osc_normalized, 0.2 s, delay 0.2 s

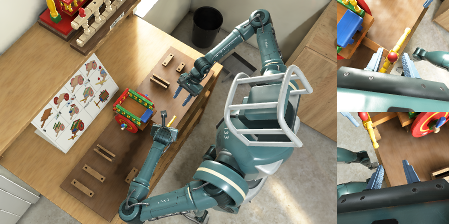R 379 -119 135, 10 56 -82, 98 -17 1, 46. L 357 40 133, 18 -49 -85, -94 -34 0, 46. Base. Camera 140 535 1547, 16 -37 -92, -84 -54 7

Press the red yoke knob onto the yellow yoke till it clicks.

[0.000, 0.000, 0.000, 0.000, 0.000, 0.000, 0.16, -0.024, 0.075, 0.210, 0.000, 0.000, 0.000, 0.16, 0.000, 0.000, 0.000]
